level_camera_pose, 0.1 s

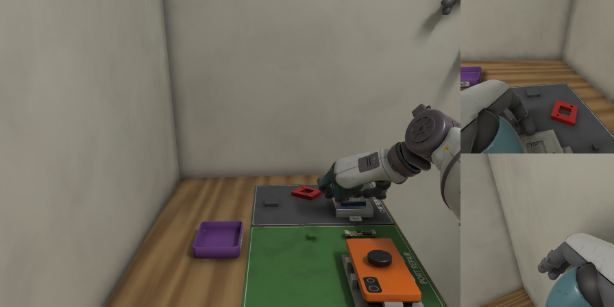R 543 -2 1003, -68 63 -37, -64 -26 72, 119, tips 21 -14 152, 30 130 154, 6 130 155. L 238 369 882, 4 81 59, 99 2 -10, 26, tips 25 -26 134, 25 -89 135, 9 -55 79. Camera 397, -2 28 96, 100 6 0
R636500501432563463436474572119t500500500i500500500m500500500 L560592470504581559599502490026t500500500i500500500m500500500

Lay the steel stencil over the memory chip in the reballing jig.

L560593470504581559599502490011t500491497i502510497m500499500
